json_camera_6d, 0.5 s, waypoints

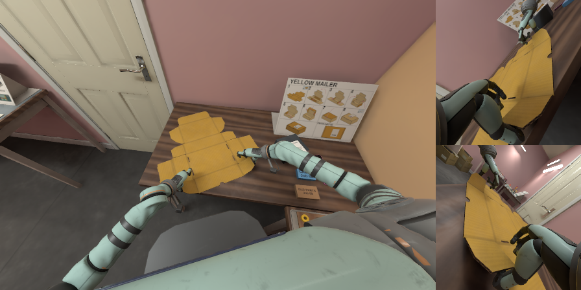R 133 75 725, -24 49 84, -90 -44 0, 29, tips 13 10 91, 13 68 91, 5 36 63. L -140 162 657, 9 38 92, -39 86 -32, 30, tips 13 -10 91, 13 -68 91, 5 -37 63. Base. Head -14 52. Camera 1454, 1 -58 -81
{"right": {"position": [0.133, 0.075, 0.725], "rotation": [-0.372, 0.754, -0.542, -0.898, -0.440, 0.004], "gripper": 0.029, "thumb": [0.013, 0.010, 0.091], "index": [0.013, 0.068, 0.091], "middle": [0.005, 0.036, 0.063]}, "left": {"position": [-0.140, 0.162, 0.657], "rotation": [0.915, 0.333, -0.226, -0.393, 0.861, -0.322], "gripper": 0.030, "thumb": [0.013, -0.010, 0.091], "index": [0.013, -0.068, 0.091], "middle": [0.005, -0.037, 0.063]}, "base": [0.000, 0.000, 0.000], "head": [-0.244, 0.908]}

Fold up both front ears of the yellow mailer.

{"right": {"position": [0.085, 0.071, 0.689], "rotation": [-0.474, 0.713, -0.517, -0.853, -0.518, 0.067], "gripper": 0.029, "thumb": [0.013, 0.010, 0.090], "index": [0.013, 0.069, 0.091], "middle": [0.005, 0.036, 0.062]}, "left": {"position": [-0.091, 0.128, 0.646], "rotation": [0.955, 0.247, -0.165, -0.290, 0.894, -0.343], "gripper": 0.029, "thumb": [0.013, -0.011, 0.091], "index": [0.013, -0.068, 0.092], "middle": [0.005, -0.037, 0.062]}, "base": [0.000, 0.000, 0.000], "head": [-0.243, 0.908]}
